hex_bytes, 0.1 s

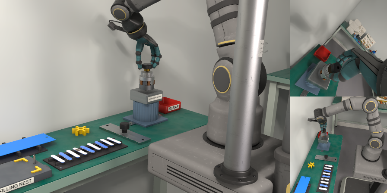R 15 274 1314, -1 100 1, 80 0 61, 39, tips 13 13 105, 20 65 105, 6 65 105. Base. Camera 1264, 1 28 96, 100 -3 0

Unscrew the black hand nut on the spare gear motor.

7FB7FF7FF80080080082C800800800800800800800800800800800800
